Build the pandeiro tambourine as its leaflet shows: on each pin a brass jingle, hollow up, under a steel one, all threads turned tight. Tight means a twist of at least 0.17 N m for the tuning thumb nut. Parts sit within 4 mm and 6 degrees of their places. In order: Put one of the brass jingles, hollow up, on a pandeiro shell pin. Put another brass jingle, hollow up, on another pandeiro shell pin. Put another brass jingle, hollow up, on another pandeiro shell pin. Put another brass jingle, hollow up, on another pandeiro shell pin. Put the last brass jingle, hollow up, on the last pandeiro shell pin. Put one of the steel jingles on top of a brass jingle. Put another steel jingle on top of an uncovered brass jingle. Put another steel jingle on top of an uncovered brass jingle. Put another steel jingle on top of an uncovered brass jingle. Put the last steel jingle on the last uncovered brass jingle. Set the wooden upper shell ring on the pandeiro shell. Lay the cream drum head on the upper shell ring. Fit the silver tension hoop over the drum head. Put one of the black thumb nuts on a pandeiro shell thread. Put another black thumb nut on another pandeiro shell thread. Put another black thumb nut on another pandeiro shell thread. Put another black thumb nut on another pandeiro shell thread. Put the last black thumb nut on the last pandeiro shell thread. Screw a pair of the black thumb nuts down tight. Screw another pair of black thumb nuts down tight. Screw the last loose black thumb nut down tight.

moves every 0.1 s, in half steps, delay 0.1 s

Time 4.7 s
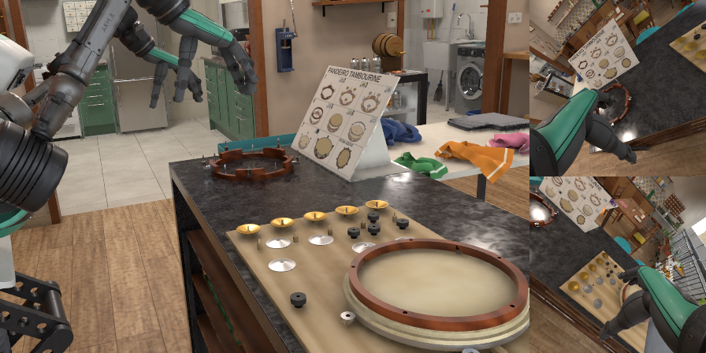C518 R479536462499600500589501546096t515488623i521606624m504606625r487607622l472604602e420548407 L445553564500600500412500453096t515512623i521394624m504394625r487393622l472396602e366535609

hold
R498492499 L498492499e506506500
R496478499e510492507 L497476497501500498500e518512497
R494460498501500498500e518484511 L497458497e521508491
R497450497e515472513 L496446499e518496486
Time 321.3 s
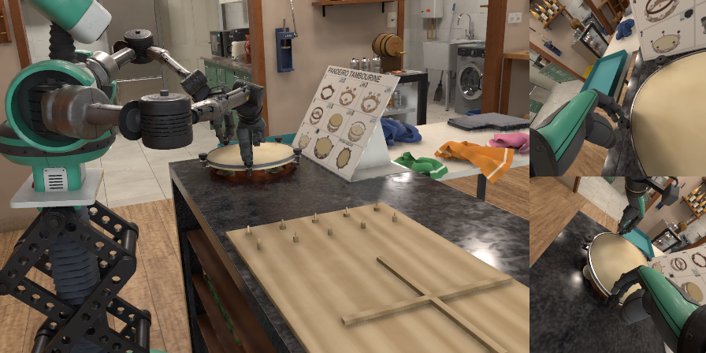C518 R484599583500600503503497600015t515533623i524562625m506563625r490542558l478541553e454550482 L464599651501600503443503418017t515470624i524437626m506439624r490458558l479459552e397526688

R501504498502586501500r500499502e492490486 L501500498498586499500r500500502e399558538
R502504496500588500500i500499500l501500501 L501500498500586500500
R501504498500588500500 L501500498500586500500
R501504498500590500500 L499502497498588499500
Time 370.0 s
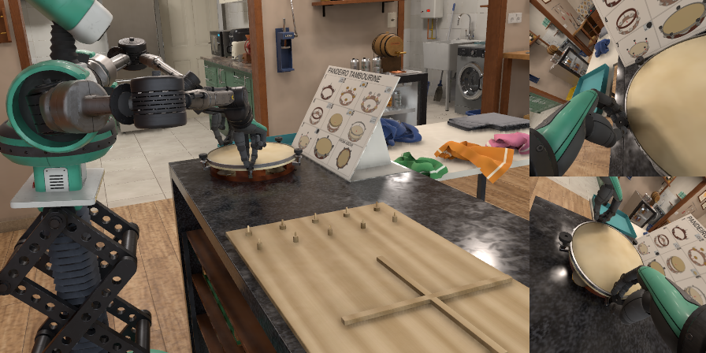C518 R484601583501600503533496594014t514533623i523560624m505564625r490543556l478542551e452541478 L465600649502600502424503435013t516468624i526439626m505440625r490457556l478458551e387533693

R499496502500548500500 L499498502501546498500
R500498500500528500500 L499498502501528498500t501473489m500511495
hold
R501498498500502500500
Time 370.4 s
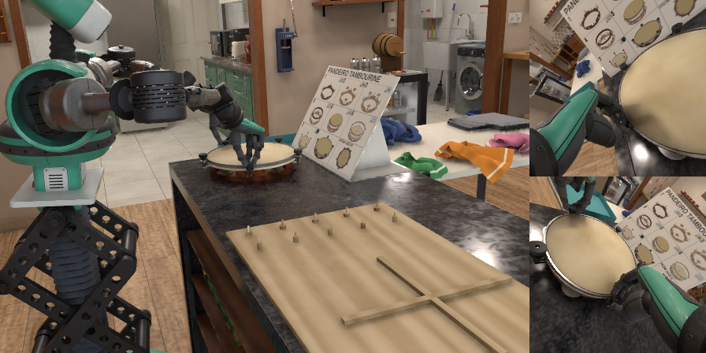C518 R483601583502600503560496580014t512533623i523559624m506564625r490543556l478542551e452539479 L464600650503600502408504461013t516468624i526439626m506441625r490457556l478458551e378538697

Rt510530486i498489496 L498498499
hold
R499498497500510500500 L498498499500510500500t501474489m500510495
R498498499500536500500 L498498499499540502500
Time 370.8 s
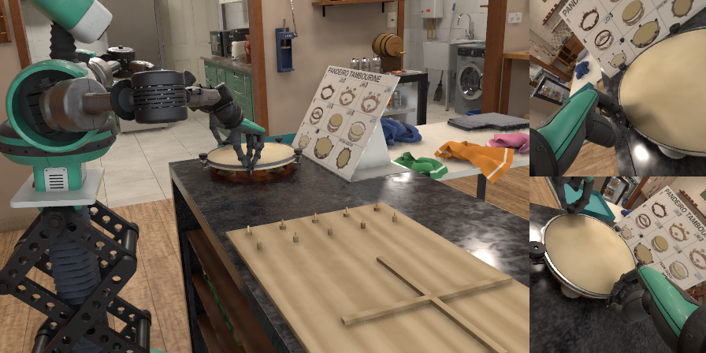C518 R484601583502600503560496580014t513533623i523559624m506564625r490543556l478542551e452539479 L464600650503600502408504461013t516468624i526439626m506440625r490457556l478458551e377539697

R499498502500552500500e513492523 L499498502500558500500
R499496502501536498500 L498496504499538497500
Rt510530487i498490496m499479490 L499496502498514499500
hold
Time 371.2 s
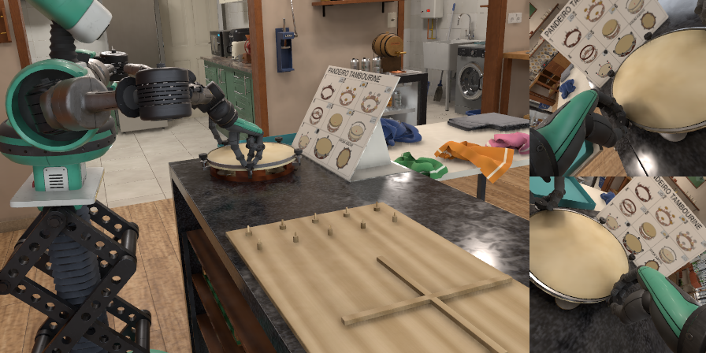C518 R483601583503600502578496562013t512533623i523558624m506565625r490543556l478542551e454538482 L464600650504600501401504489013t517468624i526439626m506440625r490457556l478458551e370542697

Lt499473489i494521491
hold
hold
hold
R501498498499478502500 L497498501500532500500
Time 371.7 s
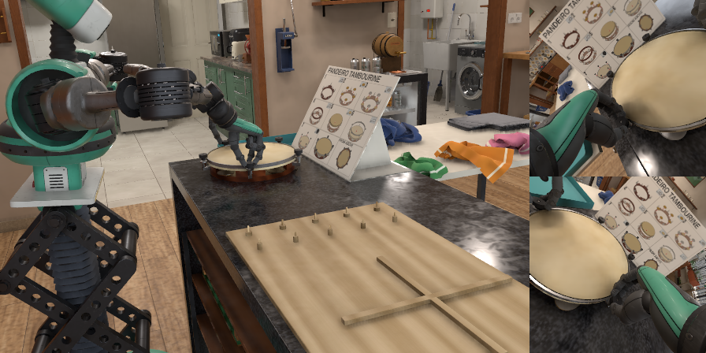C518 R484601583504600502579496561013t512533623i523558624m505565625r490543556l478542551e454538483 L465600650503600500401503490013t517468624i526438626m506441625r490457556l478458551e370542698

R501498498499460502500t512531486 L499498502500560500500
R501498498500470500500 L499496502501546498500
Rt507531486i498489495m501481490 L499496502501518498500
hold
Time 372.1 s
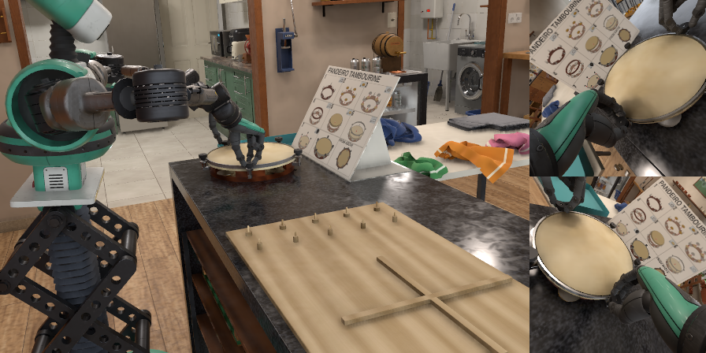C518 R484601583502600502566497575013t517533624i523559624m504563625r490543556l478542551e453539480 L465600650503600499402503518013t517468624i526439626m506440625r490457556l478458551e366543698

Rt504530486i498488495
R498496499 L498496499500506500500
L498498499500534500500
Rt502530486m498482490 L499498502500558500500t498473489
